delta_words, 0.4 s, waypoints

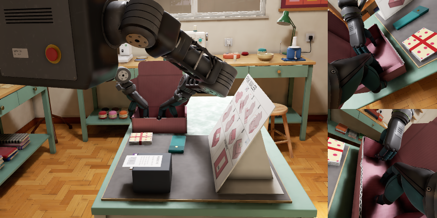R 4 524 1408, 1 100 1, -82 0 58, 43, tips 16 17 124, 21 73 125, 4 77 125, -12 78 122. L -143 509 1415, -25 97 0, -97 -25 -1, 12, tips 16 -34 122, 20 -60 123, 4 -62 122, -12 -62 120. Base. Camera 1362, -1 31 95, 100 3 0

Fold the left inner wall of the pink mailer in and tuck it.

R down 11 near 6 tipaway 0 open 1t499501500i500503501m500500500r500500500 L down 2 near 3 tipaway 0 close 12t504469487i500515495m500507499r500503500 B500500500
